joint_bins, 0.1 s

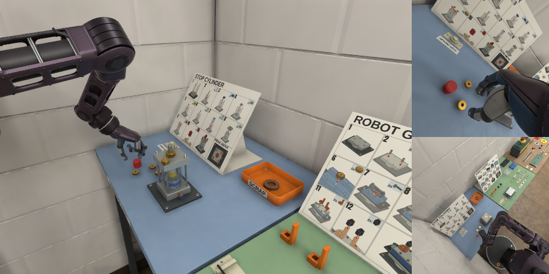R joints 103 -1 -132 114 56 -74 135, 425 31 923, -2 -9 -100, 98 -17 0, 32, tips 13 17 105, 20 62 106, 6 62 105, -8 33 55, -18 33 50. Torso joints 723. Base. Camera 275 -691 1328, 46 77 -44, 86 -52 -1

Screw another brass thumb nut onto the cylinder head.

123 129 128 125 124 126 127 102 128 128 128 128 128 128 128 128 128 128 128 128 128 128 128 128 128 128 128
